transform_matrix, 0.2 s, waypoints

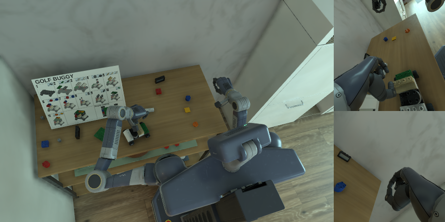R 520 -207 151, 50 0 -87, 86 9 50, 0, tips 17 40 105, 20 51 108, 7 44 67, -10 42 60, -22 40 55. L 435 249 89, -2 -2 -100, -42 91 -1, 16, tips 17 -25 106, 17 -69 108, 6 -43 73, -10 -41 64, -22 -40 58. Base. Camera -117 363 1268, 43 -20 -88, -28 -96 9
right matrix: -0.073 0.862 0.501 0.520 0.996 0.086 -0.003 -0.207 -0.045 0.499 -0.865 0.151; gripper: 0.000; thumb: 0.017 0.040 0.105; index: 0.020 0.051 0.108; middle: 0.007 0.044 0.067; ring: -0.010 0.042 0.060; little: -0.022 0.040 0.055
left matrix: -0.906 -0.424 -0.015 0.435 -0.423 0.906 -0.022 0.249 0.023 -0.013 -1.000 0.089; gripper: 0.016; thumb: 0.017 -0.025 0.106; index: 0.017 -0.069 0.108; middle: 0.006 -0.043 0.073; ring: -0.010 -0.041 0.064; little: -0.022 -0.040 0.058
base: 0.000 0.000 0.000

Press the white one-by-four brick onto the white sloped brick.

right matrix: -0.073 0.862 0.501 0.520 0.996 0.086 -0.002 -0.207 -0.045 0.499 -0.865 0.151; thumb: 0.018 0.041 0.104; index: 0.020 0.050 0.106; little: -0.021 0.040 0.054
left matrix: -0.563 -0.826 -0.003 0.489 -0.826 0.563 -0.013 0.222 0.012 -0.005 -1.000 0.089; index: 0.018 -0.069 0.107; middle: 0.006 -0.043 0.074; ring: -0.010 -0.041 0.065; little: -0.021 -0.040 0.059
